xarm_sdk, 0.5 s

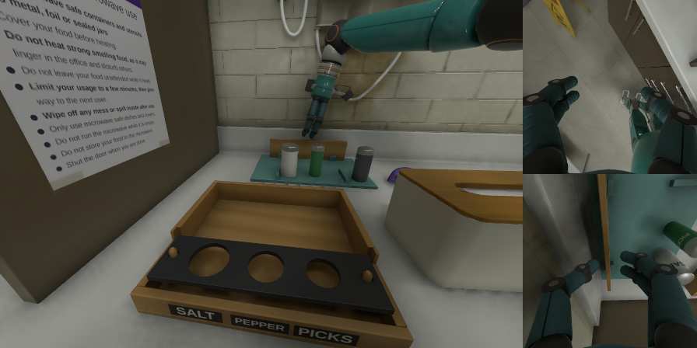R 568 -481 971, 16 17 -97, -75 66 -1, 30, tips 0 -24 146, 12 23 147, -12 23 147. L 301 379 1113, 26 7 -96, 18 -98 -2, 90, tips 0 54 145, 12 -53 146, -12 -53 147. Base. Head -34 24. Camera 185 -52 1074, 76 -51 -41, -56 -83 0
right.set_servo_cartesian([567.7, -481.4, 971.1, -179.7, 13.3, -131.2])
right.set_gripper_position(200)
right.move_thumb(0.0, -24.2, 145.7)
right.move_index(11.5, 22.6, 146.9)
right.move_middle(-11.5, 22.7, 146.7)
left.set_servo_cartesian([301.3, 379.0, 1112.8, -178.7, -15.8, 9.9])
left.set_gripper_position(608)
left.move_thumb(0.0, 54.3, 145.3)
left.move_index(11.5, -52.9, 146.2)
left.move_middle(-11.5, -53.0, 146.5)
base.move(0.0, 0.0, 0.0)
head.move(-34.0, 24.0)

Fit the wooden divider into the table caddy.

right.set_servo_cartesian([566.1, -485.5, 957.8, -179.6, 13.3, -131.7])
right.set_gripper_position(120)
right.move_thumb(0.0, -18.2, 145.7)
right.move_index(11.5, 16.6, 146.9)
right.move_middle(-11.5, 17.7, 146.7)
left.set_servo_cartesian([301.3, 379.1, 1112.8, -178.7, -15.8, 9.9])
left.set_gripper_position(607)
left.move_thumb(0.0, 54.8, 145.4)
left.move_index(11.5, -53.1, 146.2)
left.move_middle(-11.5, -53.1, 146.2)
base.move(-0.1, -0.1, 0.0)
